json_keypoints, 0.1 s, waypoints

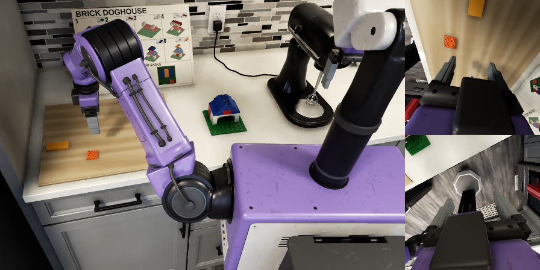R 361 -149 326, 0 0 -100, 0 -100 0, 94. L 461 523 88, 0 0 -100, 98 20 0, 75. Base. Camera -325 270 795, 72 -7 -69, -4 -100 7
{"right": {"points": [360.6, -149.0, 446.3, 360.6, -91.9, 326.4, 360.7, -205.9, 326.3]}, "left": {"points": [460.2, 523.6, 207.8, 507.0, 532.9, 87.9, 414.1, 514.0, 87.7]}, "base": [0.0, 0.0, 0.000]}

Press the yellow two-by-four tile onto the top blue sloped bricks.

{"right": {"points": [360.6, -149.6, 446.4, 360.7, -92.6, 326.4, 360.7, -206.6, 326.4]}, "left": {"points": [428.6, 624.8, 186.9, 474.7, 634.5, 66.8, 381.8, 615.8, 67.0]}, "base": [0.0, -0.1, 0.000]}
